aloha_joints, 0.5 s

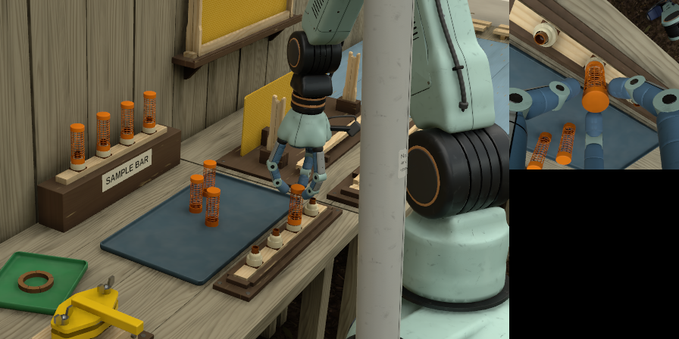R joints 16 18 126 6 29 -137, 357 -103 111, 0 1 -100, -44 90 1, 31, tips 0 -23 147, 20 12 147, -21 12 147. Torso joints 277. Base. Camera -594 898 776, 66 -62 -42, -66 -75 7
[0.277, 0.310, 2.192, 0.104, 0.512, -2.388, 0.22, 0.000, -0.023, 0.147, 0.020, 0.012, 0.147, -0.021, 0.012, 0.147, 0.277, 0.000, 0.000, 0.000]

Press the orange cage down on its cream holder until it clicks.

[0.274, 0.269, 2.188, 0.085, 0.553, -2.367, 0.23, 0.000, -0.024, 0.147, 0.021, 0.012, 0.147, -0.021, 0.012, 0.147, 0.277, 0.000, 0.000, 0.000]
